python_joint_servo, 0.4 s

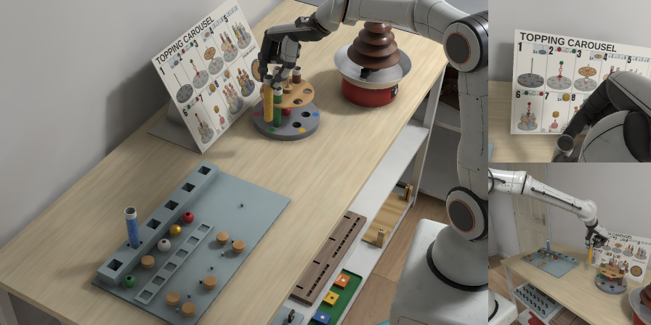R joints 37 13 98 24 44 -32, 643 -275 238, 18 33 -93, 86 -51 -2, 8, tips 21 46 176, 23 87 178, 9 64 89, -15 61 79, -31 59 72. Torso joints 420. Base. Camera 115 1178 1290, 29 -70 -66, -92 -39 0
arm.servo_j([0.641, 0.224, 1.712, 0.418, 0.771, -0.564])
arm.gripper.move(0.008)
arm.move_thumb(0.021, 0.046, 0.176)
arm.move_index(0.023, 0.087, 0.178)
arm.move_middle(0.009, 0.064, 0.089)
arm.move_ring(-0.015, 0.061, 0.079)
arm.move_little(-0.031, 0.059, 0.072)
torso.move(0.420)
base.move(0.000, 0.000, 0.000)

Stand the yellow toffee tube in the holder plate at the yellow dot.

arm.servo_j([0.751, 0.206, 1.687, 0.314, 0.737, -0.372])
arm.gripper.move(0.000)
arm.move_thumb(0.023, 0.057, 0.173)
arm.move_index(0.024, 0.077, 0.175)
arm.move_little(-0.030, 0.059, 0.072)
